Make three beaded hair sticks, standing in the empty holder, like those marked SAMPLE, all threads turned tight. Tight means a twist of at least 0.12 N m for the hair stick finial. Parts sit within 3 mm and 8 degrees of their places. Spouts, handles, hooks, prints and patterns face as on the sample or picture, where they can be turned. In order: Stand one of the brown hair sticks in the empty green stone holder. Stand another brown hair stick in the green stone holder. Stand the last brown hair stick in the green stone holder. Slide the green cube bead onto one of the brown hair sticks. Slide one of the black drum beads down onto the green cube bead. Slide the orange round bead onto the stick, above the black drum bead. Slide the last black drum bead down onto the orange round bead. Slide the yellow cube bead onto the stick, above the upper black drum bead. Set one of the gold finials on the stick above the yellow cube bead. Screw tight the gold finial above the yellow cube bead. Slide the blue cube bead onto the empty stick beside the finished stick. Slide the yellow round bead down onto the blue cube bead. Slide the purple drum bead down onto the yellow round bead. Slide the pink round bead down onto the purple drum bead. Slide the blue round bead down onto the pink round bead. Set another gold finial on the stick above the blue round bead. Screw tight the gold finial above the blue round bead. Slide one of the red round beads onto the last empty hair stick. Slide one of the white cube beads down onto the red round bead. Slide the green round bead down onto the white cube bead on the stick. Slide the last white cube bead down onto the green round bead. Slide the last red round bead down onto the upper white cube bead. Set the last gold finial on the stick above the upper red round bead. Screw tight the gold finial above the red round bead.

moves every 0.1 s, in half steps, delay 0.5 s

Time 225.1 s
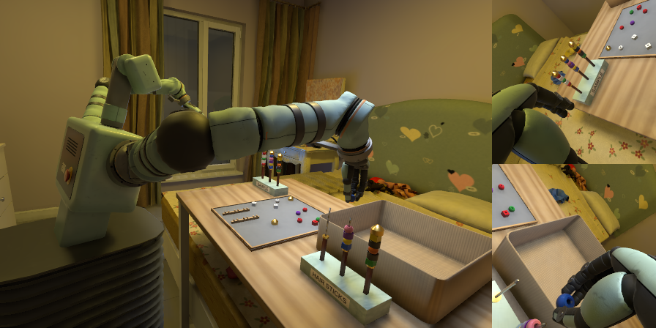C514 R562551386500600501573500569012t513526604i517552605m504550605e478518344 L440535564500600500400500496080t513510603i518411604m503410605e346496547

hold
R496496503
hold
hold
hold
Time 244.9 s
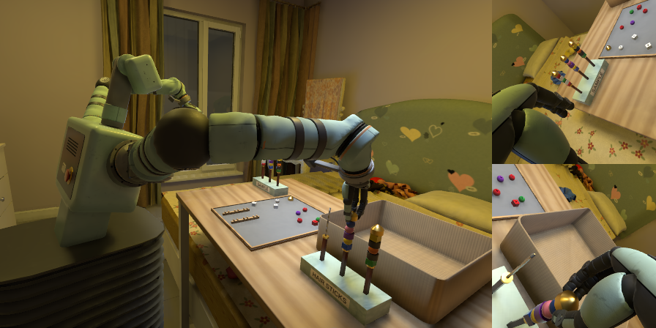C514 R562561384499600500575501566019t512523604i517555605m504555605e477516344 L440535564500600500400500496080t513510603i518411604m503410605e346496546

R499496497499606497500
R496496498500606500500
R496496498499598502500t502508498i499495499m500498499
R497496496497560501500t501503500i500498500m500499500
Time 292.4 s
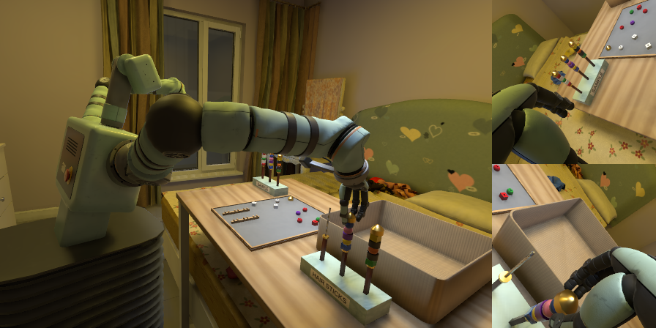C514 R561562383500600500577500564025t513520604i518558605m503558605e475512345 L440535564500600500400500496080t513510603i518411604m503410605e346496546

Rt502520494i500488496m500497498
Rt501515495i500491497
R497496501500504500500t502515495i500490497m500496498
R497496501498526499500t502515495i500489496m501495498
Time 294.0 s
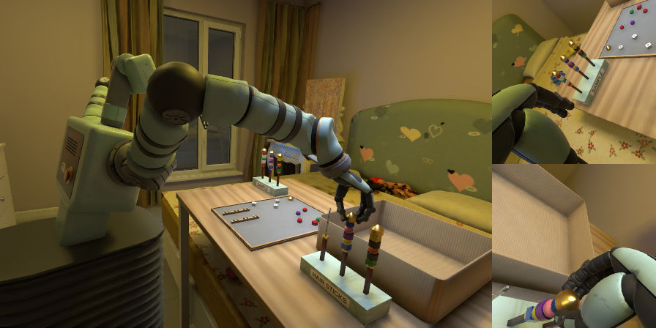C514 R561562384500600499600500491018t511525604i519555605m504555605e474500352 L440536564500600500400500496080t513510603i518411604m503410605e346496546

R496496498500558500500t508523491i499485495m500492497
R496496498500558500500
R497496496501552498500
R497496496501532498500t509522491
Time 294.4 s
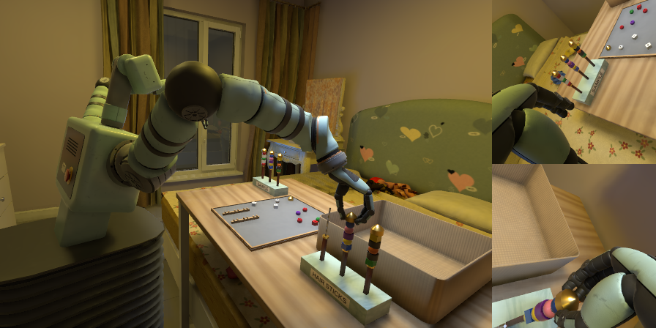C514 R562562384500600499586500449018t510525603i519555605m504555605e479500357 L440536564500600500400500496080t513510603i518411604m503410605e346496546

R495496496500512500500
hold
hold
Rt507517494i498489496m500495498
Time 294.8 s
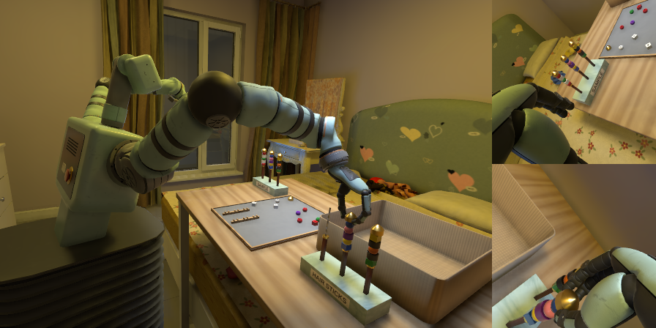C514 R562562384500600500556500417017t511525603i519555605m503554605e488503361 L440536564500600500400500496080t513510603i518411604m503410605e346496546

Rt503506499i499496499m500498500
Rt500499500i500501500m500501500
R496496498t500499500i500501500
R496496498t501499500i500502500m500502500
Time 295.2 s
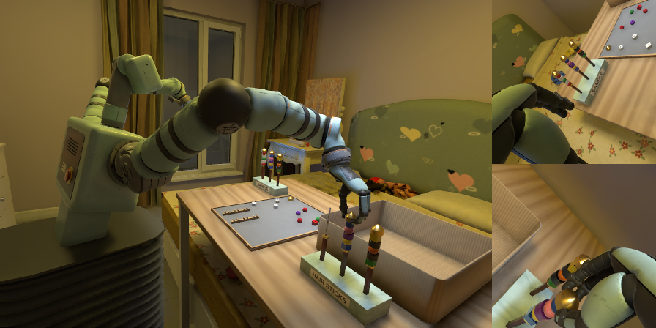C514 R562562384500600500544500410017t511525603i519554605m503554605e490505362 L440535564500600500400500496080t513510603i518411604m503410605e346496546

Rt501499500i500502500m500503500
Rt501496500i500504500m500505500
Rt502495500i499504500
hold
Ri499501500
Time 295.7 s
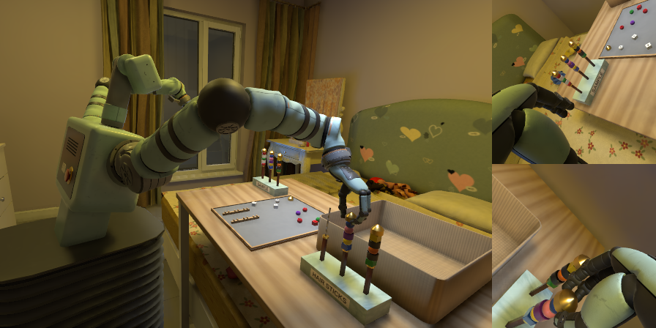C514 R562562384500600500544500410020t510523604i519556605m503555605e490505362 L440535564500600500400500496080t513510603i518411604m503410605e346496546

hold
hold
R498496499500474500500
R500496500500446500500
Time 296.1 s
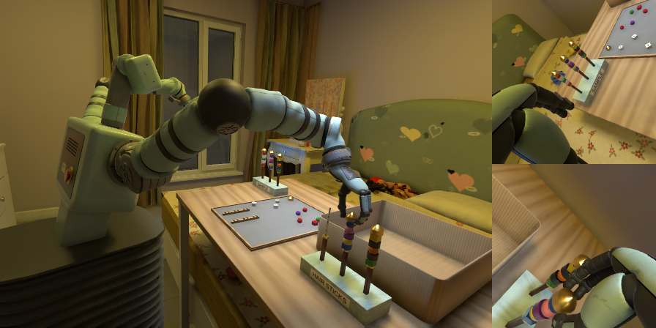C514 R562562384500600500543500410028t511519604i519560605m503560605e490505362 L440536564500600500400500496080t513510603i518411604m503410605e346496546

R498496499501438498500
R498496499501442498500
R498496499500464500500
hold
hold
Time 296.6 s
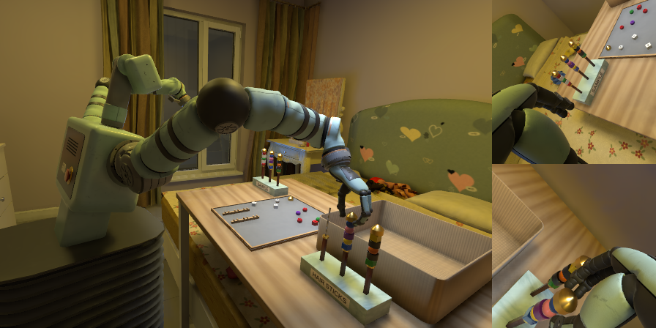C514 R562562384500600500550500414031t512517604i518561605m503560605e489504362 L440536564500600500400500496080t513510603i518411604m503410605e346496546

hold
R498496499
R498496499t501502500i500498500m500498500
Rt501507500i500492500m500493500
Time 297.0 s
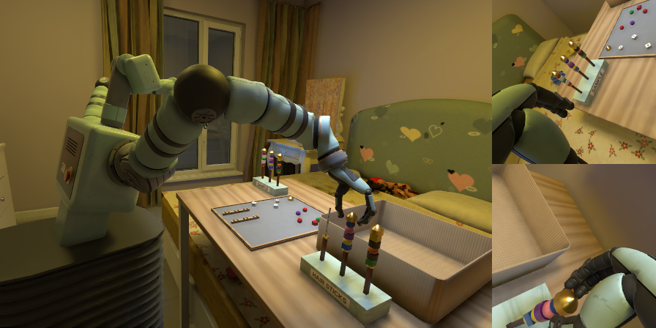C514 R562562384500600500580500440031t512517604i518561605m503560605e482500358 L440535564500600500400500496080t513510603i518411604m503410605e346496546

Rt501504501i500496501m500497501
Rt501506499i499496499m500499499
Rt501515496i499491497m501496498
Rt501517495i499489496m501495498
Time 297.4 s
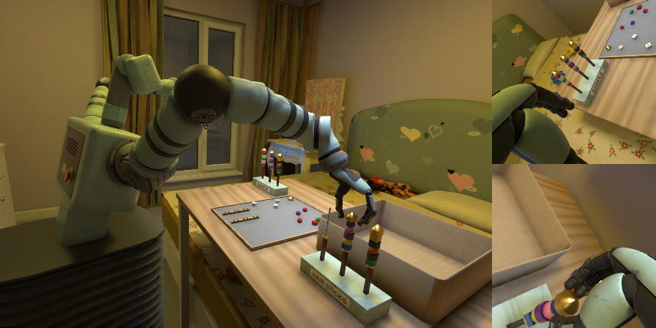C514 R562562384500600500580500440031t512517604i518561605m503560605e482500358 L440536564500600500400500496080t513510603i518411604m503410605e346496546

R498496499500504500500t501511498i500492498m500497500
R496496498500518500500t502512496i500491497m500496499
R496496498500532500500t502514496i499490497
R496496498500540500500t502516495i499488496m500494498
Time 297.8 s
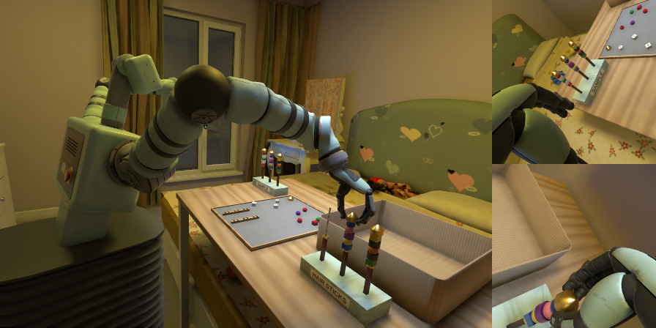C514 R562562384500600500580500440022t513522604i518556606m503556605e482501358 L440536564500600500400500496080t513510603i518411604m503410605e346496546

R495496497500542500500e533526509
R495496497500540500500i499489497
R495496496498538499500t505517495i499489497m500493498
R495496496498524499500t507520493i499488496
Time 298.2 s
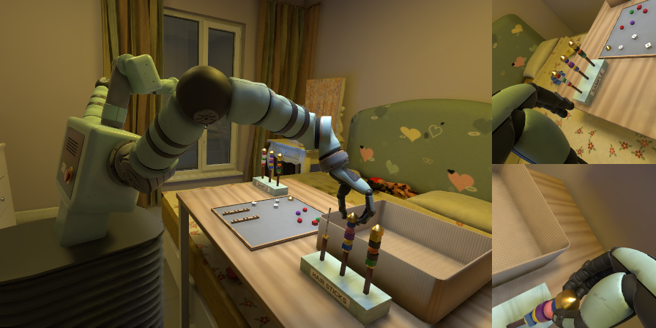C514 R562562384500600500576500435018t512524604i518555605m503555605e483501358 L440535564500600500400500496080t513510603i518411604m503410605e346496546

Rt508522492i499487495m500492497
Rt509524491i499486495m501492497
hold
Rt507518494i499490497m501494498
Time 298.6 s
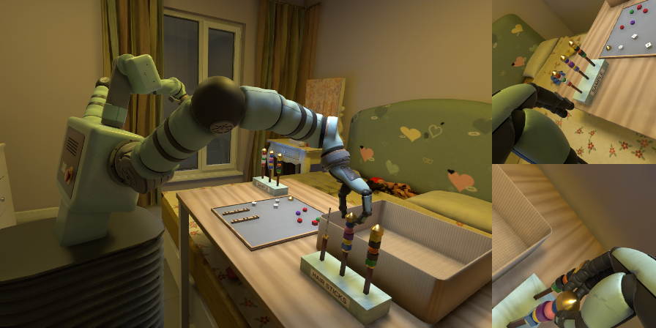C514 R562562384500600500553500415018t510524604i518554605m503555605e489505360 L440536564500600500400500496080t513510603i518411604m503410605e346496546

Rt502506498i499496499m500498499
Rt500499500i500501500m499500500
Rt500499500i500501500m499501500
Rt501499500i500502500m499502500
Rt501499500i500502500m500503500
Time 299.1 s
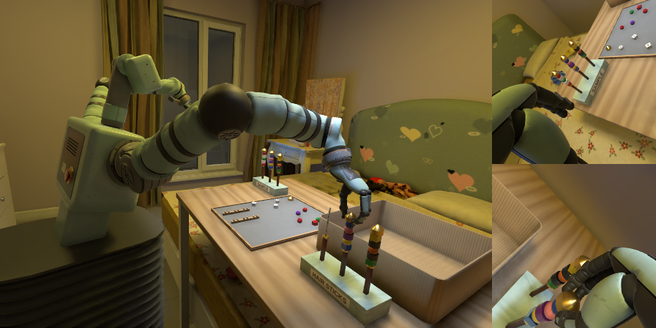C514 R562562384500600500544500410017t509524604i518553605m504555605e491507361 L440535564500600500400500496080t513510603i518411604m503410605e346496546

Rt501497500i500504500m500504500
Rt500497500
Ri500502500
Rt502498500i500501500m500501500
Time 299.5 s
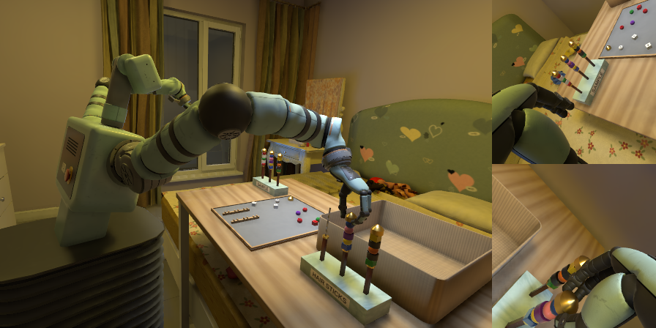C514 R562562384500600500544500410021t508522604i518555605m503556605e491507361 L440535564500600500400500496080t513510603i518411604m503410605e346496546

Ri499501500m501501500
Rt503499500
Ri500501500
Ri500501500
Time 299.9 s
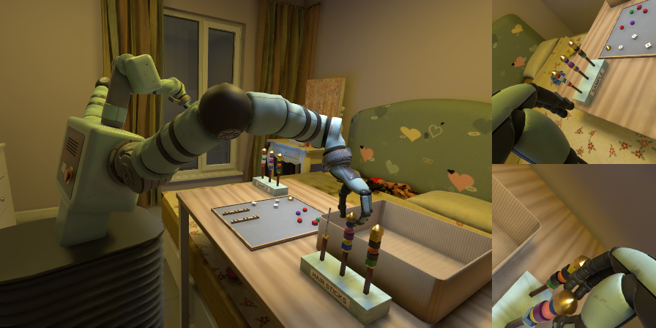C514 R562562383500600500544500410028t509519604i518559605m503560605e491507361 L440536564500600500400500496080t513510603i518411604m503410605e346496546

hold
R496494498
R496482498
R496468500502500501500
R496448505502498501500
R494434513501492498500
R493448534501476498500
R491470556500460500500e507516494
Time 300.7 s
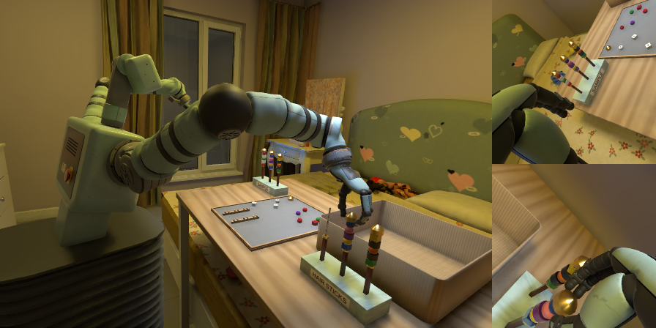C514 R562562384500600500544500410031t512518604i518561605m504561605e491507361 L440536564500600500400500496080t513510603i518411604m503410605e346496546

R489496570500444500500e513530486
R488514576500434500500
R489524574500430500500
R489530570502428501500
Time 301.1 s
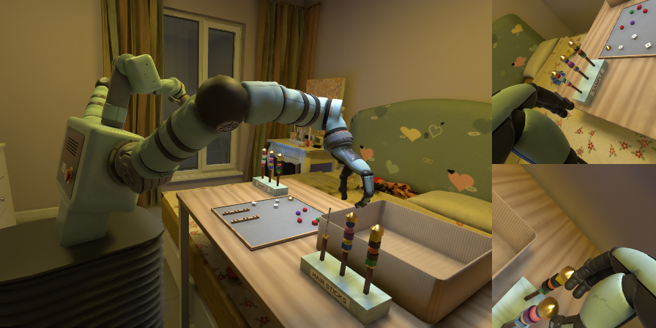C514 R562551386500600500548500412031t512518604i518561605m504561605e489504362 L440535564500600500400500496080t513510603i518411604m503410605e346496546

R490532568503426499500
R490534568503426499500
R490540573502426501500
R491546580502430501500
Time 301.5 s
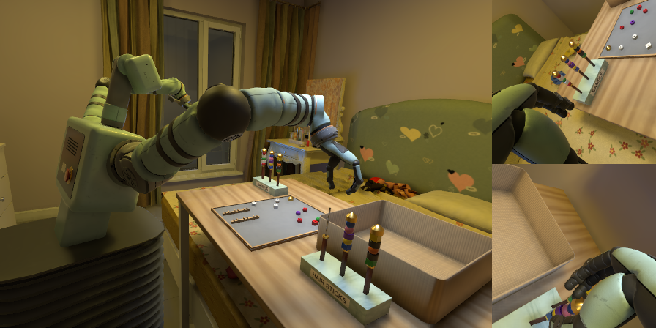C514 R560551402500600499581500442031t512518604i518561605m504561605e490508360 L440535564500600500400500496080t513510603i518411604m503410605e346496546

R491554589503444499500
R489562594503460499500
R487566598502480501500
R489566599e565610568
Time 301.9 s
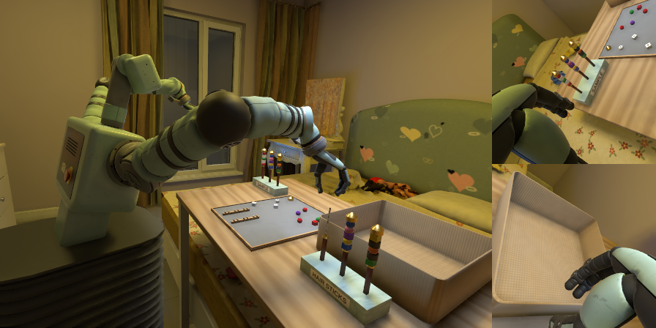C514 R559559418500600500600500494031t512518604i518561605m504561605e491510358 L440535564500600500400500496080t513510603i518411604m503410605e346496546

R489566599
R486566595501500498500
R486564586
R488558572
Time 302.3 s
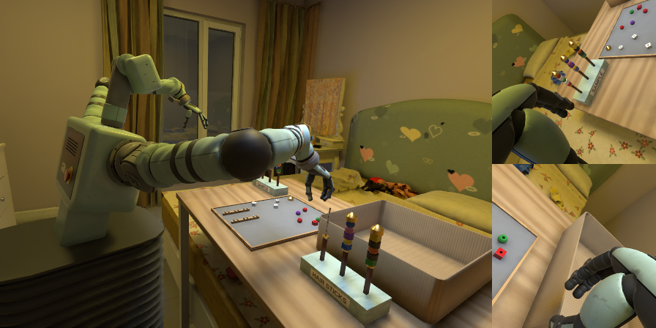C514 R557572438500600500595500531031t512518604i518561605m504561605e501525361 L440535564500600500400500496080t513510603i518411604m503410605e346496546

R493542548
R495526524
R496512509
hold
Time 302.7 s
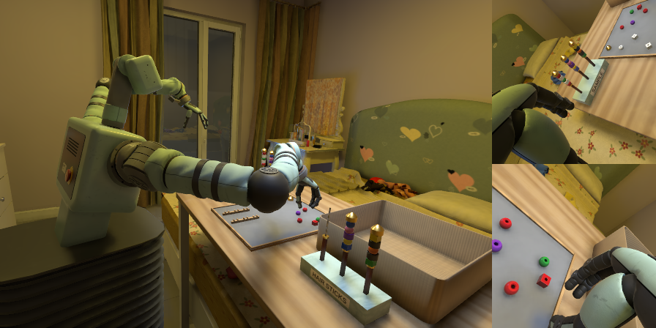C514 R555587459500600500595500532031t512518604i518561605m504561605e513546377 L440536564500600500400500496080t513510603i518411604m503410605e346497546

hold
hold
hold
hold
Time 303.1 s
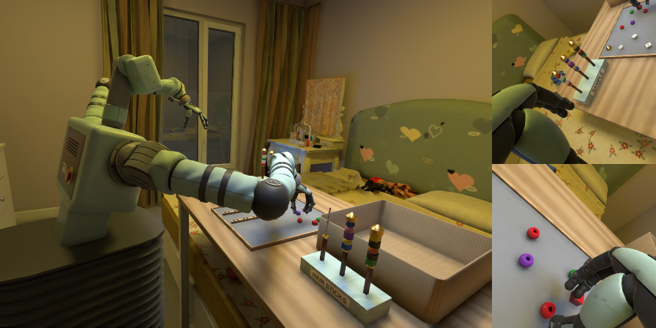C514 R554596469500600500595500532031t512518604i518561605m504561605e515556388 L440536564500600500400500496080t513510603i518411604m503410605e346496546

R501496498
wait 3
R499506497
R499516497
R499526497
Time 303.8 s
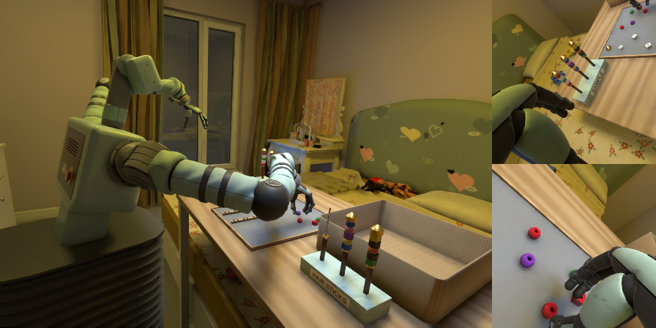C514 R554596469500600500595500532031t512518604i518561605m504561605e515556388 L440536564500600500400500496080t513510603i518411604m503410605e346497546

R499532497t501502500i500498500m500498500
R499526497t501504500i500496500m500496500
R498514499i500496500
Ri500496500m500496500
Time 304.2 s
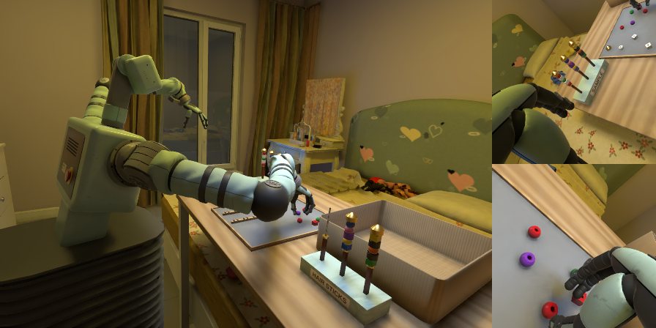C514 R554598469500600500595500532031t512518604i518561605m504561605e515556388 L440536564500600500400500496080t513510603i518411604m503410605e346496546

Rt500503500i500496500m500496500
Ri500496500m500496500
Ri500496500m500496500
Rt500503500i500495500m500496500
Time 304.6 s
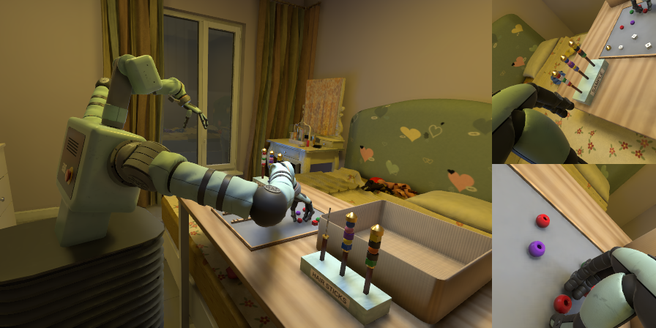C514 R554604469500600500595500532026t513520604i518558605m504558605e514560388 L440536564500600500400500496080t513510603i518411604m503410605e346497546

Ri500495500m500496500
Rt500498500i500499500m500496500
R498484499m500496500
R499464497t500502500i500497499m500501500
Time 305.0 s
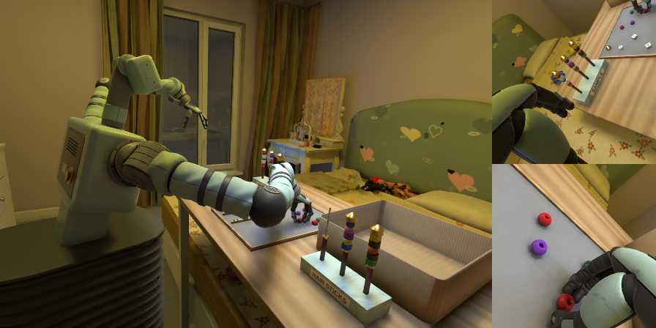C514 R554605469500600500595500532018t513523604i518554605m504553605e514560388 L440536564500600500400500496080t513510603i518411604m503410605e346496546

R498438495500502500500t500508499i500495499m500501500
R497414488498504499500t501510498i500494498m500500499
R499396475498512499500t500505499i500497499
R498384462500520500500t501505499i499495499m500498499
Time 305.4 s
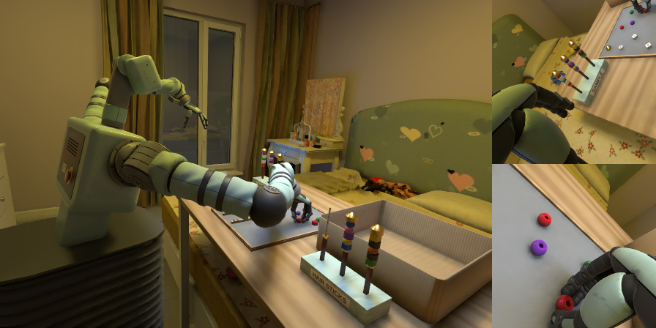C514 R554604469500600500595500532016t513522604i518551606m504549605e514560388 L440536564500600500400500496080t513510603i518411604m503410605e346496546

R499382451500524500500t501506499
R499384442499526502500t501507498i499494498
R499388431499528502500t501509498i500493497m500498499
R499396422500526500500t501510497
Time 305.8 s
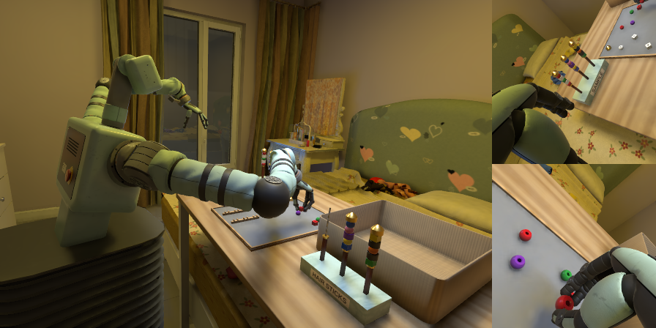C514 R554590467500600500596500529013t513524604i518550605m504550605e515554387 L440536564500600500400500496080t513510603i518411604m503410605e346496546

R500404411498520499500t501511497i500492497m500497499
R498414402497514501500
R499432391
R500452383500502500500
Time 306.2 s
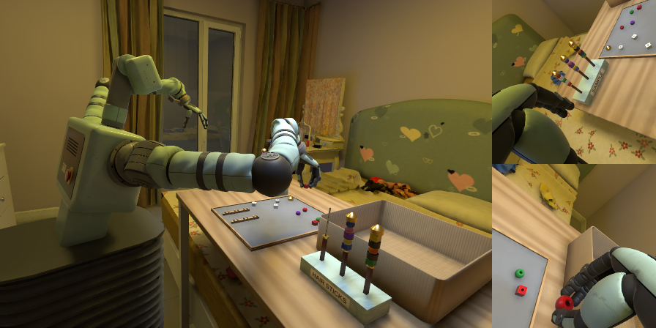C514 R554565456500600500599500511013t513524604i517550606m503550605e514539382 L440536564500600500400500496080t513510603i518411604m503410605e346496546

R498478377
R497502379
R498528393e409448455
R500544411e438476468
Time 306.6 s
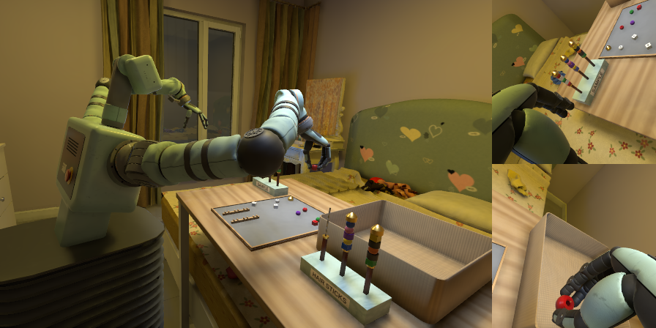C514 R554545436500600500600500498012t512524604i518550605m503549605e507526371 L440536564500600500400500496080t513510603i518411604m503410605e346497546

R501542441e465490481
R498532471e486498493
R498514490
R497500496
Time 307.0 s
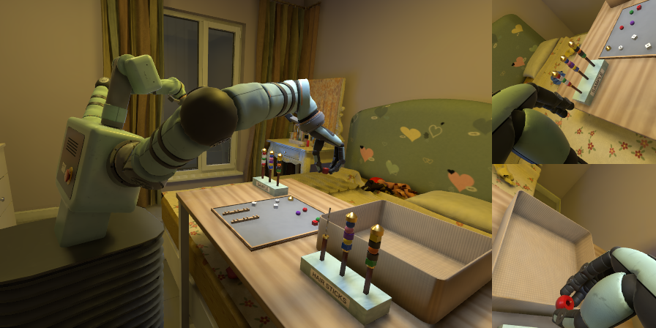C514 R554543409500600500600500497012t512524604i518550605m503549605e485509354 L440535564500600500400500496080t513510603i518411604m503410605e346496546

hold
hold
Rt503510497m500498499
hold
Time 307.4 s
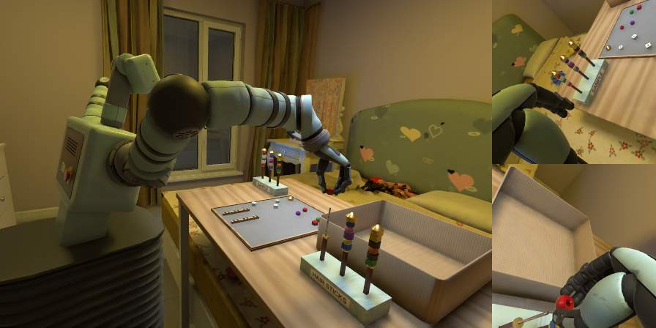C514 R554552398500600500600500497012t512524604i518550605m503549605e475506349 L440536564500600500400500496080t513510603i518411604m503410605e346496546

R497498501
hold
R497496501t501509498i499493498m500499500
Rt501507499i499494498
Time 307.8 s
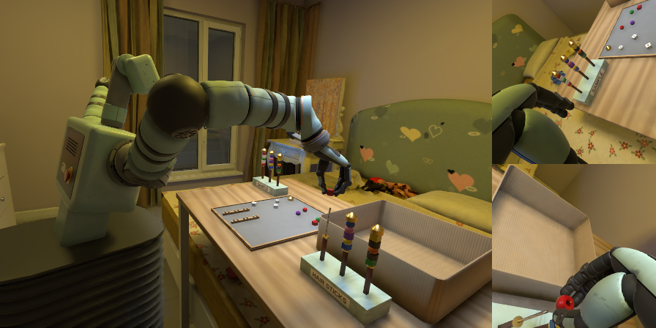C514 R554552398500600500600500497012t512524604i518550605m503549605e474506349 L440535564500600500400500496080t513510603i518411604m503410605e346496546

hold
hold
R500506496
R503516493
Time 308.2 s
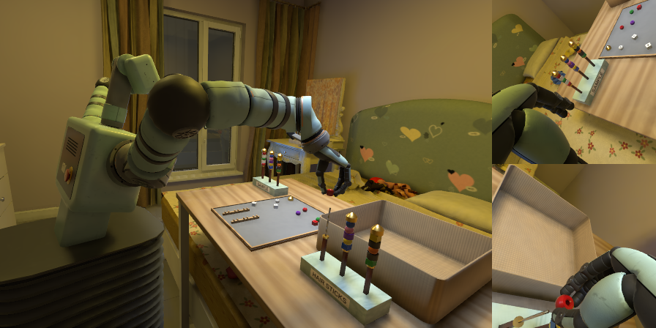C514 R554552398500600499600500497012t514524604i518550605m503549605e475506349 L440536564500600500400500496080t513510603i518411604m503410605e346496546

R503522493502500501500
R502526496
R499524497
R496518498
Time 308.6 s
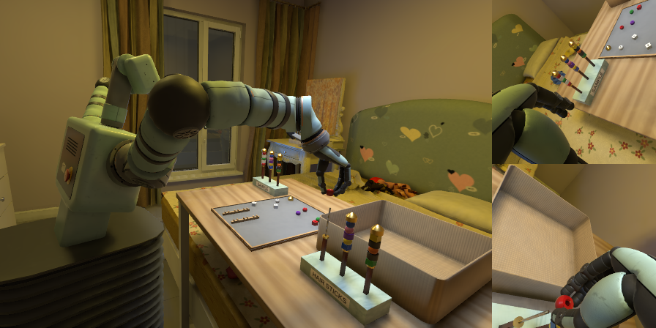C514 R554552398500600500600500497013t513524604i518550605m503549605e475506349 L440535564500600500400500496080t513510603i518411604m503410605e346496546

R496520500
R497526501
R497536501
R496544503t500508498
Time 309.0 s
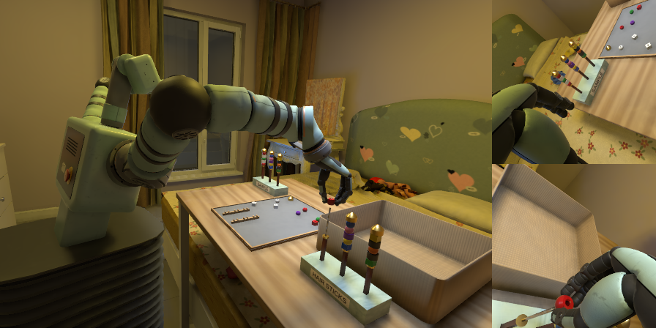C514 R555558397500600500600500497013t513524605i518550605m503549605e475506349 L440536564500600500400500496080t513510603i518411604m503410605e346496546

R496548505
R496548503
R497538501
R497528501t501506499i500495499m501500500
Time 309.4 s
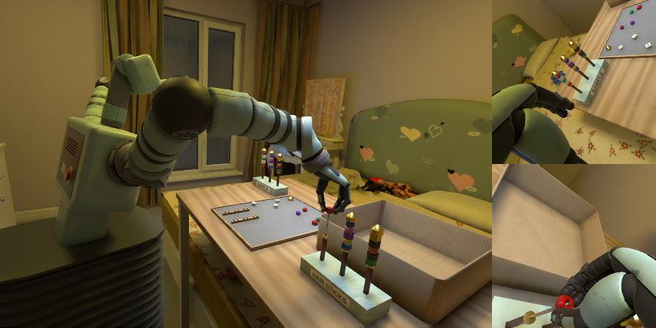C514 R555564398500600500600500497013t513524605i518550605m503549605e476506349 L440535564500600500400500496080t513510603i518411604m503410605e346496546

R497516501t500502500i500498500m500499500
Rt500499500i500501500m500501500
R496498498t500499500
Rt500498500i500502500m500502500
